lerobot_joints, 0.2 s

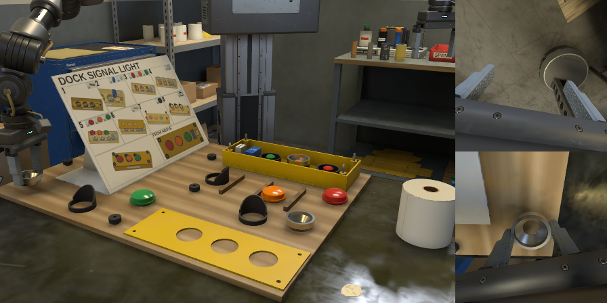R joints 78 60 -120 52 -53 19 28, 462 -672 52, 0 0 -100, 88 -47 0, 57. L joints -18 120 3 136 -58 8 144, 321 462 284, 0 0 -100, 0 -100 0, 110. Torso joints 830. Base. Camera 1487 -401 458, -92 19 -34, 20 98 0
{"right_j1.pos": 78.2, "right_j2.pos": 59.7, "right_j3.pos": -119.8, "right_j4.pos": 51.7, "right_j5.pos": -53.2, "right_j6.pos": 18.5, "right_j7.pos": 27.9, "right_grip.pos": 52, "left_j1.pos": -18.0, "left_j2.pos": 119.9, "left_j3.pos": 3.1, "left_j4.pos": 136.1, "left_j5.pos": -58.0, "left_j6.pos": 8.0, "left_j7.pos": 144.0, "left_grip.pos": 100, "t1.pos": 829.9, "forward.pos": 0.0, "left.pos": 0.0, "turn_left.pos": 0.0}

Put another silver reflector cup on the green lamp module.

{"right_j1.pos": 82.1, "right_j2.pos": 54.0, "right_j3.pos": -118.6, "right_j4.pos": 49.1, "right_j5.pos": -59.1, "right_j6.pos": 18.4, "right_j7.pos": 31.5, "right_grip.pos": 48, "left_j1.pos": -18.2, "left_j2.pos": 119.9, "left_j3.pos": 3.2, "left_j4.pos": 135.9, "left_j5.pos": -57.9, "left_j6.pos": 8.1, "left_j7.pos": 143.9, "left_grip.pos": 100, "t1.pos": 829.9, "forward.pos": -0.1, "left.pos": 0.0, "turn_left.pos": 0.0}
